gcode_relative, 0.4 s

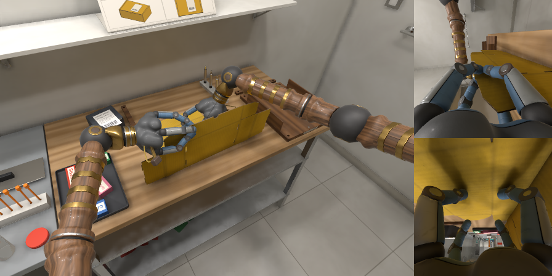R 897 5 891, 4 49 -87, -67 66 34, 98, tips 0 -58 179, 58 -1 179, 0 60 179, -60 0 179. L 776 95 1063, -10 -97 -21, -67 22 -71, 3, tips 0 12 178, 12 1 176, -1 -11 178, -11 0 178. Base. Camera 263 338 1607, 60 -36 -72, -49 -87 3

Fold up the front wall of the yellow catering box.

T1 G91 G1 X0.7 Y-0.1 Z-0.5 A0.0 B0.0 C0.0 S110.4
T1 M100 (index) 1.6 1.0 0.0
T2 G91 G1 X28.4 Y0.6 Z2.0 A-0.5 B7.3 C-0.1 S0.0
T2 M100 (index) 1.0 -1.2 1.0
